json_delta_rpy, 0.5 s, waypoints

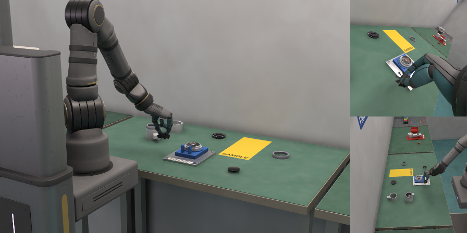R 406 -43 83, 27 9 -96, 29 -96 -1, 5, tips 13 27 105, 13 51 105, 5 38 53. Base. Camera -1007 -917 598, 83 49 -27, 51 -86 0

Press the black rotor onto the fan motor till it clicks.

{"arm": {"position": {"x": 47.9, "y": -85.5, "z": 0.0}, "rotation": {"roll": -0.3, "pitch": -0.4, "yaw": 13.7}, "grip": 0.00, "thumb": {"thumb_x": 0.9, "thumb_y": 8.4, "thumb_z": -2.1}, "index": {"index_x": 1.1, "index_y": -8.0, "index_z": -2.4}, "middle": {"middle_x": 0.0, "middle_y": 0.0, "middle_z": -0.1}}, "base": {"forward": 0.1, "left": 0.1, "turn_left": 0.0}}
